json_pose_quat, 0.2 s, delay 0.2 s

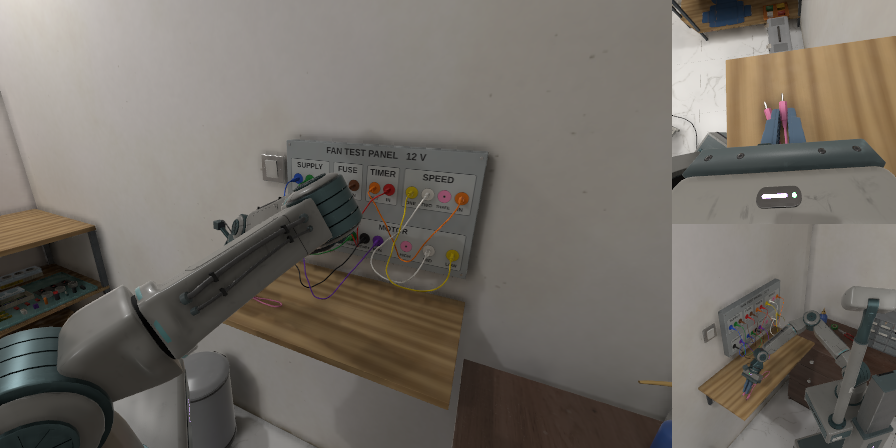R 266 542 31, -36 49 -79, 81 58 -1, 10. Base. Camera 212 -313 487, 42 84 -34, 90 -44 2
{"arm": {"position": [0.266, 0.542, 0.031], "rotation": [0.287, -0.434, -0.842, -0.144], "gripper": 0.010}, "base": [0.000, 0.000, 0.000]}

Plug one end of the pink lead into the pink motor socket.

{"arm": {"position": [0.247, 0.501, 0.056], "rotation": [0.276, -0.469, -0.826, -0.145], "gripper": 0.000}}
